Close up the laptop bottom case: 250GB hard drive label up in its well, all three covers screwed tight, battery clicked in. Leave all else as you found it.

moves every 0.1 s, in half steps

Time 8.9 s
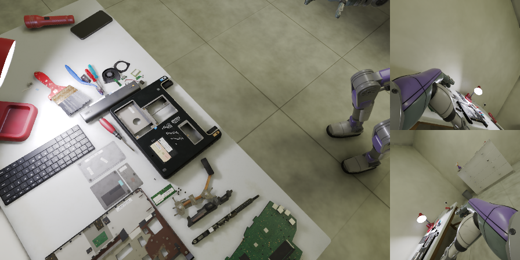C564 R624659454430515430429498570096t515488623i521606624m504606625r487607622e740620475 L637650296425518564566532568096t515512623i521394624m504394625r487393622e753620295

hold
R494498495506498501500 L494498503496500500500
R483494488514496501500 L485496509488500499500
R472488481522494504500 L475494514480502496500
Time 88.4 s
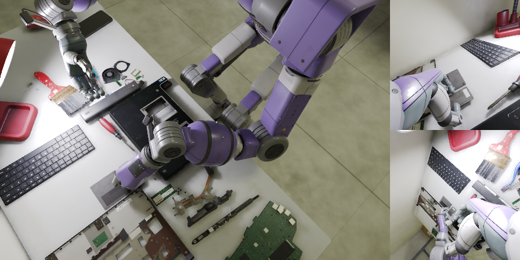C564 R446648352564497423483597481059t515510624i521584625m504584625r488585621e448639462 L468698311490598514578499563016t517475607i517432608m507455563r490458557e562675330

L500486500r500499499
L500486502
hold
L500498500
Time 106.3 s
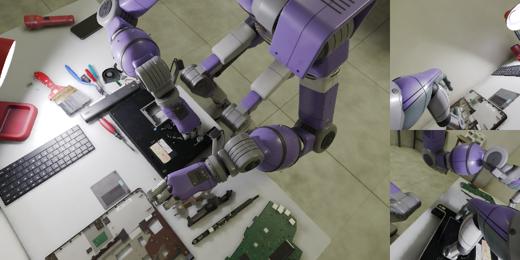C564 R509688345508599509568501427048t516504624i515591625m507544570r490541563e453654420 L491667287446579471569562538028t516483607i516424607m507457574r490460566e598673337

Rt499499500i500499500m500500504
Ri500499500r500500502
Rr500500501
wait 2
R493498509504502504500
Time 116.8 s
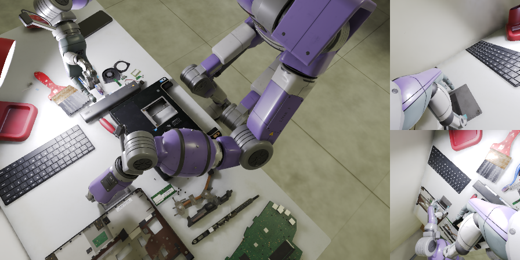C564 R446648352565497424483597481048t515503624i515590625m507544574r490540566e445634464 L454694300494599511577498563047t515495623i515411623m507457574r490460566e548667322

L500508500
L500508500
L500510500
L500510500
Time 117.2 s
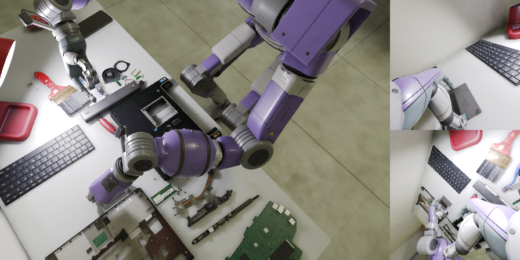C564 R446648352565497424483597481048t515503624i515590625m507544574r490540566e445634464 L454696300493599511577498563047t515495623i515411623m507457574r490460566e548667322

L500500500
Lt498500500
Lt499500500
Lt500500499
Lt501500500
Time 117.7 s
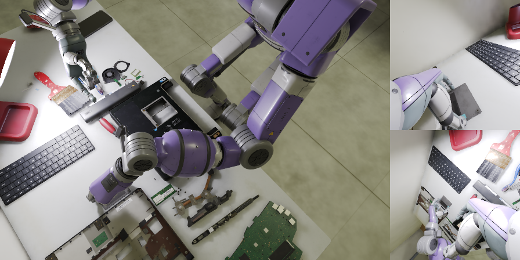C564 R446648352565497424483597481048t515503624i515590625m507544574r490540566e445634464 L454696300493599511577498563047t515496623i515411623m507457574r490460566e548667322

hold
hold
L500502500i500501501
L500506500500500498500
hold
L502508500
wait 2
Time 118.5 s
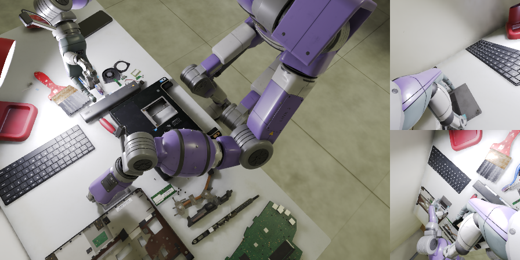C564 R446648352565497424483597481048t515503624i515590625m507544574r490540566e445634464 L454696300493599510577499563047t515496623i515411624m507457574r490460566e548667322

Lt500497496i500504492
L502510500t500496493
L500510500i500505493
L500506502t500497502i501504502
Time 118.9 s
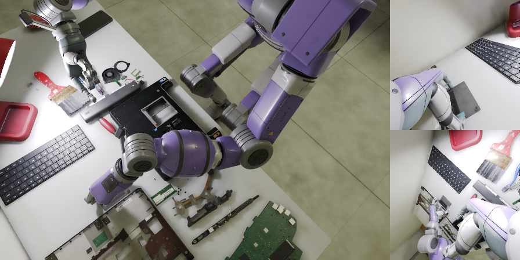C564 R446648352565497424483597481048t515503624i515590625m507544574r490540566e445634464 L454697300494599511577497564046t515495618i515410617m507457574r490460566e548667322

L500502502t500494505i501509504m500500497r500500498
Lr500500497
Lt501493499i500510497m500500497
Lt501493497m500500497r500500497
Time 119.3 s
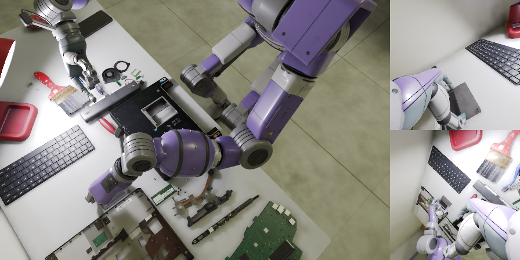C564 R446648352565497424483597481048t515503624i515590625m507544574r490540566e445634464 L454697300495599511577497563044t515494621i515413619m507457571r490460563e548667322

hold
L500498500i501509499m500500497r500500497
hold
L500494500m500500497r500499497
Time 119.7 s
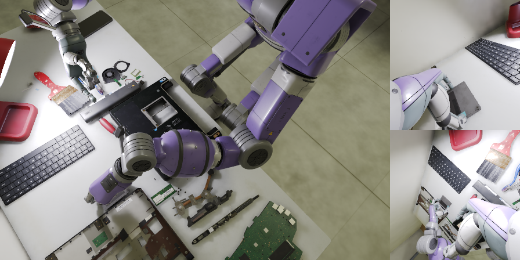C564 R446648352565497424483597481048t515503624i515590625m507544574r490540566e445634464 L454696300495599511577497563044t517493620i515411618m507457568r490460560e548667322

L502488500
L500486500
L498486500t497494499m500499498r500499499
L500488500
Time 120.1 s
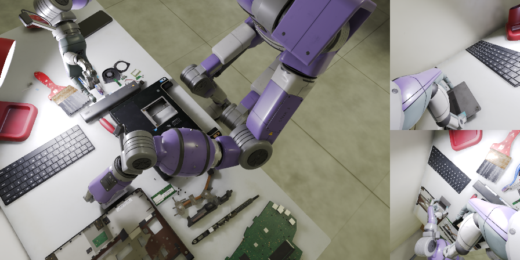C564 R446648352565497424483597481048t515503624i515590625m507544574r490540566e445634464 L454694300494599511577497563044t516493620i515411618m507456566r490458558e547667322

hold
L500498500
hold
hold
R502500498t498501499i501499499 L500472500500500502500
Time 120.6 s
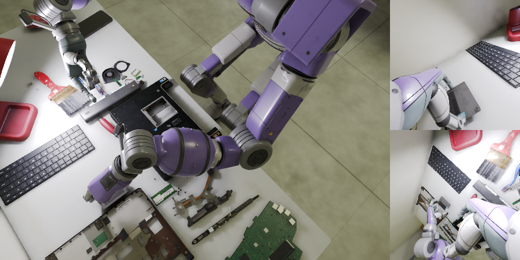C564 R446648352565497424483597481048t515503624i515590625m507544574r490540566e445634464 L454693300494599511577497564045t515493620i515411618m507456564r490458557e547666321

R505500494 L502446502501500506500
R509500493500502500500 L507438509508498517500
R509500491t501500500 L510450517515498528500
R509500491502502502500 L514460520519498532500
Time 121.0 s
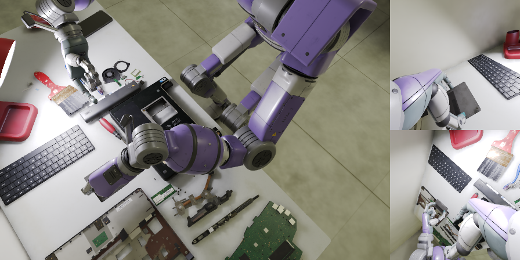C564 R448648350565497424482597481047t514505623i515589624m507544574r490540566e445634463 L455681302480596518576504564045t515493620i515411618m507456564r490458557e550667321

R509498489502502502500 L514466520519498534500
R511500489 L514472520518498536500
R511500491500504500500 L512474521518498536500
R509498491 L512476521519498534500
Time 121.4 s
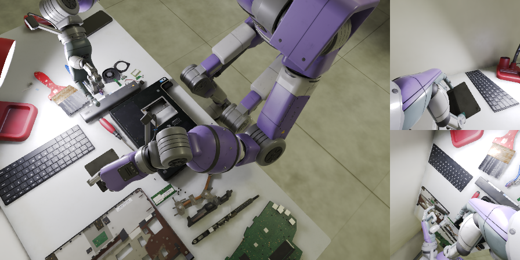C564 R449648348563498423481597482047t515505623i515589624m507544574r490540566e444634462 L457675306459587528574513566045t515493620i515411618m507456564r490458557e559673326

R509500491502502502500 L512476521519500534500
R509500489502502502500 L512478521519500534500
R509500491 L512478521521502534500
R509500491500502500500 L510478521523502532500
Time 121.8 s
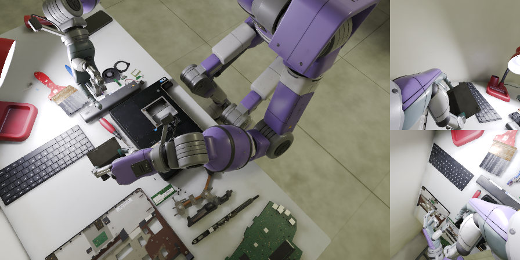C564 R451648346562499422480597484047t515505623i515589624m507544574r490540566e444635461 L459669312439569540569521569045t515493620i515411618m507456564r490458557e567677333

R509500491500504500500 L510476521523504530500
R509498491 L510476523523506530500
R509500491502502502500 L510476521523508530500
R511500489502502502500 L510478521523510528500
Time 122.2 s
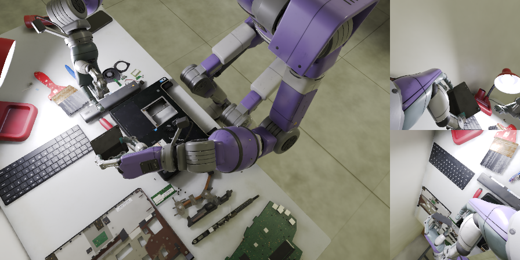C564 R453648344560500420479597484047t515505623i515589624m507544574r490540566e444635459 L461663317428546552567525570045t515493620i515411618m507456564r490458557e573678338

R511500489 L510478523525512529500
R509500491500502500500 L508478521525514527500
R507500491 L508478521527514527500
R509498491502502500500 L508476521528516525500
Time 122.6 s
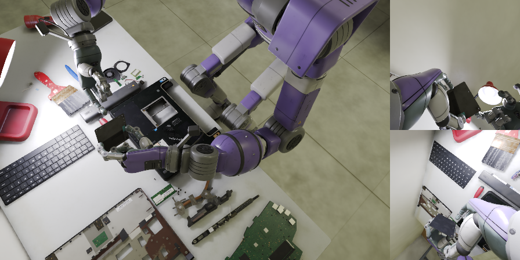C564 R455648341559501420478597485047t515505623i515589624m507544574r490540566e443636457 L463656322427517567569525568045t515493620i515411618m507456564r490458557e577678339

R509498491502504502500 L506476523526516525500
R509500491 L506476525525516527500
R509500491 L506476523524516524500e493504513
R509500491500502500500 L506480519522514520500e498500498
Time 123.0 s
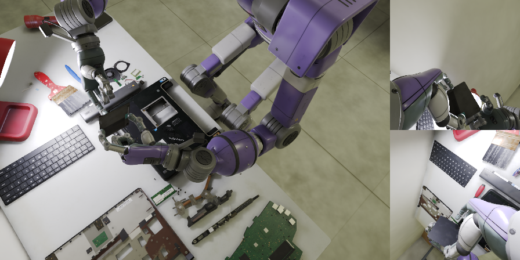C564 R457647340558502419477596486047t515505623i515589624m507544574r490540566e443637456 L464651327434495575572526565045t515493620i515411618m507456564r490458557e575679342

R507500493 L505484515517512516500e500498496
L501492510511506509500e498500502
L499496506506504505500t500494499
hold
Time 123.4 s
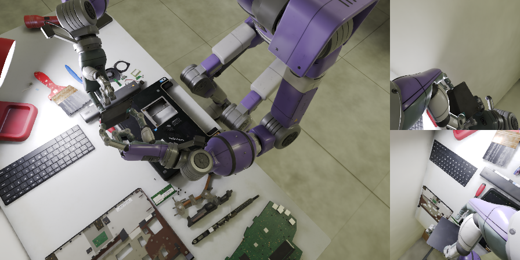C564 R458647339557502418477596486047t515505623i515589624m507544574r490540566e443637455 L465649329439483577573525563045t515493620i515411618m507456564r490458557e575679342

hold
hold
R505500492
R509502487502500498500
R514502481
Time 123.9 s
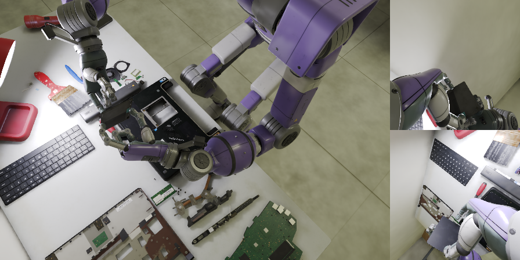C564 R459648337557502418478597487047t515505623i515589624m507544574r490540566e443638453 L465648329439483578573526563045t515493620i515411618m507456564r490458557e575679342

R514500479500502498500
R514502479
R512502485500500498500
R509500491
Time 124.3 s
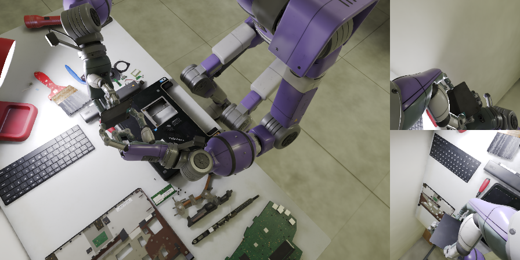C564 R462648333557501418479597487047t515505623i515589624m507544574r490540566e443639449 L465648329439483578573526563045t515493620i515411618m507456564r490458557e575679342

Rt498500500
Ri499500500
R502500498t497500500 L500500502
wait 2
R502500498t502501498i500497496
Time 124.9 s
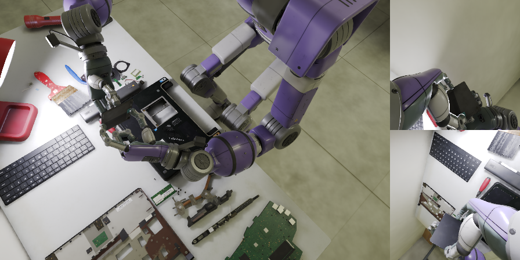C564 R462648333557501418479597487047t513505623i515589624m507544574r490540566e443639449 L465648329439483578573526563045t516493620i515411618m507456564r490458557e575679342

R504500496t502504493i500494493
R505500494i500495493
R504500496t500505493i500498498
R502500498t500504501i500495502
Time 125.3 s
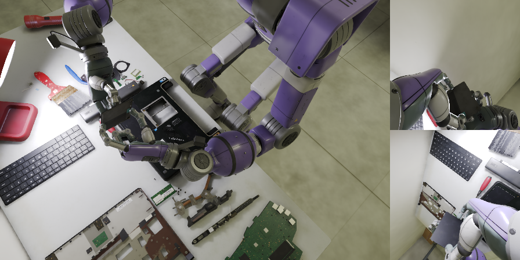C564 R463648332557501418479597487045t515507616i515589617m507544574r490540566e443640448 L465649329439483578573525563045t516493620i514411618m507456564r490458557e575679342

Rt500507502i501491502m500500497r500500497
Ri501490501
Rt500508499i501491498m500500497r500500497
Rm500500497r500500497
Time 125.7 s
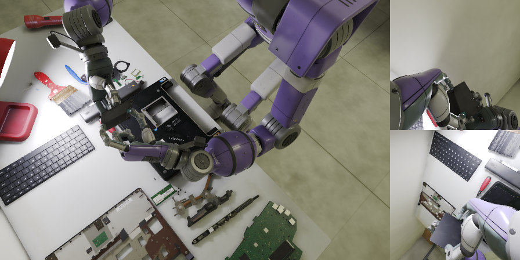C564 R463648332557502418479597487044t515506619i515587619m507544571r490540563e443640448 L465648329439483578573525563045t516493620i515411618m507456564r490458557e575679342

hold
Rm500500497r500500497 Lt498496499i501508500
L500498500t499499500i500503500
Rm500500497r500501498 Lt500501501i500499501
L502500498t503502502i500498502
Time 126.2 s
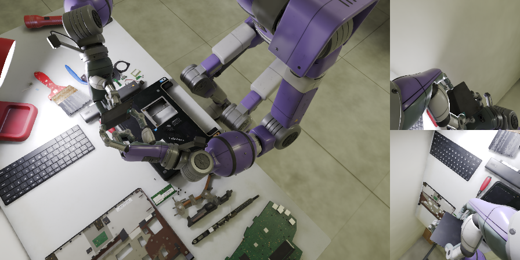C564 R463648332557501418479597487043t515508619i515589618m507544567r490541559e443640448 L465648329439483578573525563045t516493620i514411618m507456564r490458557e575679342

L504502496t501501504i501497504
Rm500501499r500501499 L507502493t500502503i500497505
L509502487t499504502i500496504
L519506476t501503501i500498503m500501503r500501503
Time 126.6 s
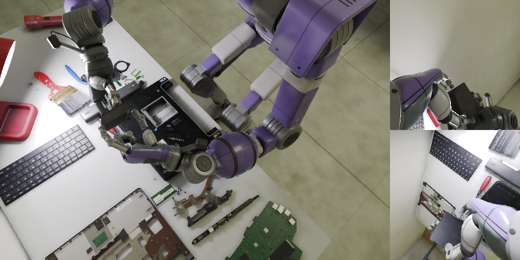C564 R463648332557501418479597487043t516508619i515589618m507545565r490542558e443640448 L466649327439483578573526563050t516496624i514406624m507456564r490458557e576679341

L525508466t501502500i501501501m500501506r500501505
L523506470t499501500i501502501m500500506r500501506
L514502481t498500500m500500506r500501505
Li500501501
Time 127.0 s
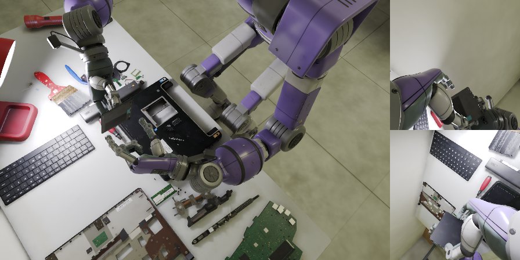C564 R463648332557501418479597487043t516508619i515589618m507545565r490542558e443640448 L471650322439483578573525563052t516498624i515407625m507456571r490459564e578679340

Lt499500500i500501500m500500503r500500502
L500500500
hold
hold
R502504502495494506500 L509504487
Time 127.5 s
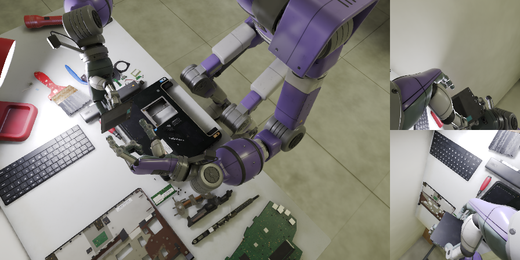C564 R463648332557501418479597487043t516508619i515589618m507545565r490542558e443640448 L471650321439483578573526563051t515498624i515408625m507456574r490459566e578678340

R503508506493486511500 L521506474
R505512509488478517500t498506498 L525508466494496497500
R505512511486474521500 L525508466486494495500
R507514511484472520500 L523508470483494492500
